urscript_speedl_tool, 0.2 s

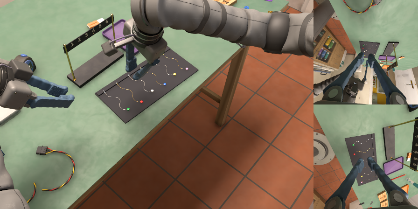R -49 635 581, -20 96 19, -66 -28 70, 13. L -202 583 452, 52 77 38, -59 0 81, 14. Camera 748, 1 80 60, 100 -1 0

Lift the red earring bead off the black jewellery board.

speedl(in_tool([0.003, 0.001, -0.002, 0.03, -0.05, 0.03]), a=5) # right
rq_move(229) # right
speedl(in_tool([0.000, 0.000, 0.000, 0.00, 0.00, 0.00]), a=5) # left
rq_move(226) # left
